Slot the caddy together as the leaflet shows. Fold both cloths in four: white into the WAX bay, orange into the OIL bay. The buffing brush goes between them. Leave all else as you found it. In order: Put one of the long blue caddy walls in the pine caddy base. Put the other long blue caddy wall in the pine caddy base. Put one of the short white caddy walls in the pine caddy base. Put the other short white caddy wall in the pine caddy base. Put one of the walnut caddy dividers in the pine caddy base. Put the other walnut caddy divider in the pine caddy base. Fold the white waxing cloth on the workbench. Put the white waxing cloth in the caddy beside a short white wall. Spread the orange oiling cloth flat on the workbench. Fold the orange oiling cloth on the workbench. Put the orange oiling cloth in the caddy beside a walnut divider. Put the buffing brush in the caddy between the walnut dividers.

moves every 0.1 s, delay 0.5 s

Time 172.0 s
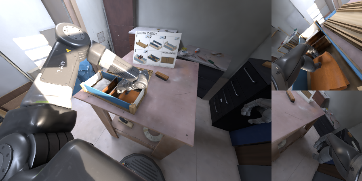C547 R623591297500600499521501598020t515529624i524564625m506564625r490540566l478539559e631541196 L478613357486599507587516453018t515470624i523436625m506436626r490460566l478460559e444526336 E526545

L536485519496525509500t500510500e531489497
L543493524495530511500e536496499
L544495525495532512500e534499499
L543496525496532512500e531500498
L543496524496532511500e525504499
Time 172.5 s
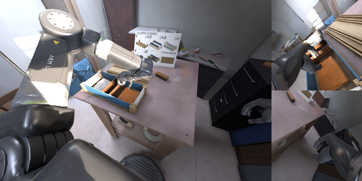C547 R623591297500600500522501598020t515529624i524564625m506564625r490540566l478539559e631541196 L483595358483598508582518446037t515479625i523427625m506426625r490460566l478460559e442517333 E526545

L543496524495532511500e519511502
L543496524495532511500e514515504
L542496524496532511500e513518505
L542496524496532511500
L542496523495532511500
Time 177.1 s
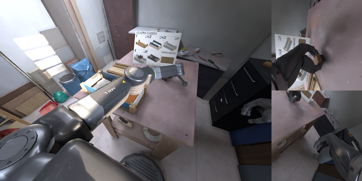C547 R623591297500600500521501598020t515529624i524564625m506564625r490540566l478539559e631541196 L561616400460582541428500430030t516475624i524429625m506430625r491460560l479459554e496559324 E526545

L490451488500501500500
L485449486499503500500
L475456484496506500500
L462465483493511499500
L451477483491515499500e429485517
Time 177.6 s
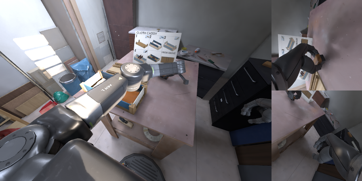C547 R623591297500600500521501598020t515529624i524564625m506564625r490540566l478539559e630541196 L560609398460582541428500430030t516475624i524429625m506430625r490458557l478458551e493556327 E526545

L444486484490518499500e425491512
L443491485489518499500e427498505
L444495485489519499500e430502499
L445493485489519498500
L445493485489519498500
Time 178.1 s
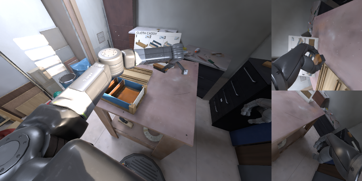C547 R623591297499600500521501598020t515529624i524564625m506564625r490540566l478539559e630541196 L549588391465584541421497439030t516475624i524429625m506430625r490458556l478458551e473545336 E526545

L444494485489518499500
L443494485489519499500
L443494486489519499500
L444494486489519498500
L444494486489519498500
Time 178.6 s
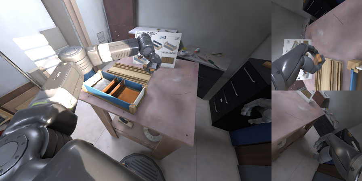C547 R623591297500600500521501598020t515529624i524564625m506564625r490540566l478539559e631541196 L522584383480592535405491469030t515475624i524429625m506430625r490458556l478458551e437543338 E526545

L445494486489519498500e470501482
L445494486489519499500
L445493486489519499500
L447494486489518499500
L449495487490517499500
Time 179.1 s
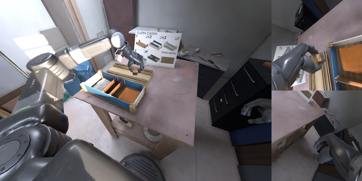C547 R623591297500600500521501598020t515529624i524564625m506564625r490540566l478539559e631541196 L495581375492597523400491503030t515475624i524429625m506430625r490458556l478458551e412546330 E526545

L457500490492514499500
L473509493494510499500
L488512497
hold
hold
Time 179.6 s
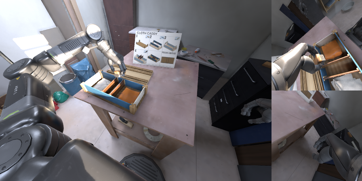C547 R623591297500600500521501598020t515529624i524564625m506564625r490540566l478539559e631541196 L471579368498600509406495533030t515475624i524429625m506430625r490458556l478458551e399547322 E526545

hold
L500499499
L500500499
L500507499
L500516500
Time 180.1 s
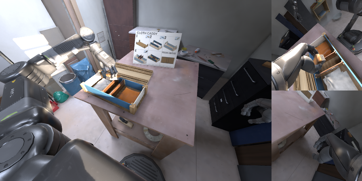C547 R623591297500600499522501598020t515529624i524564625m506564625r490540566l478539559e632541196 L458582365500600500411500546030t515475624i524429625m506430625r490458556l478458551e396549318 E526545

L499525500
L499530499
L500528499
L500524499e498502498
L500517500
L500511499
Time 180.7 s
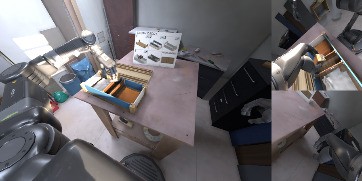C547 R623591297500600500521501598020t515529624i524564625m506564625r490540566l478539559e631541196 L458586365500600500411500546030t515475624i524429625m506430625r490458556l478458551e395550318 E526545

L501505499
hold
L500499500
hold
hold
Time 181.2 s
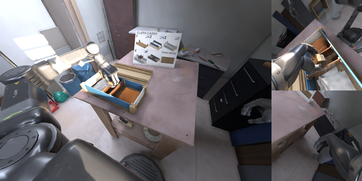C547 R623591297500600499521501598020t515529624i524564625m506564625r490540566l478539559e632541196 L458599365500600500411500546030t515475624i524429625m506430625r490458556l478458551e394552317 E526545

hold
hold
L501499499
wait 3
Lt500488497i499506499m500507498r500499500
Lt500499500i500501500m500501500r500500499
Lt500501500i500499500m500499500r500501500
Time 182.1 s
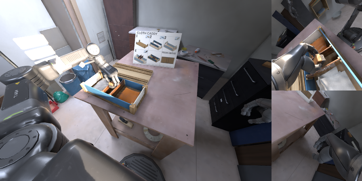C547 R623591297500600499521501598020t515529624i524564625m506564625r490540566l478539559e632541196 L458600365500600500411500546030t515475624i524429625m506430625r490458556l478458551e394552317 E526545

Lt500501500i500498500m500498500r500501500
Lt500501500i500498500m500498500
Lt500502500i500497500m500497500r500499500
Lt500503500i500497500
Lt500504500i500498500r500501502l500501501
Li500501500r500501506l501502505
Li500501500r500501505l500502504
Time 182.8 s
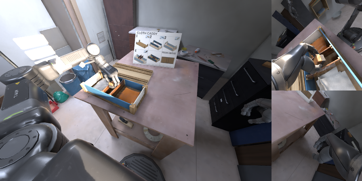C547 R623591297500600499521501598020t515529624i524564625m506564625r490540566l478539559e632541196 L458600365500600500411500546035t515477624i524427625m506428626r490459556l478458550e394552317 E526545

L500495500t500505500i500496500m500495500l500502505
L500486500t500509500i500491500m500491500r500500502l500501504
L501475499r500500502l501501504
L501465498500499500500i500495500r500500502l501500502
L505463495499495499500t500502500m500498500r500500502l500500501
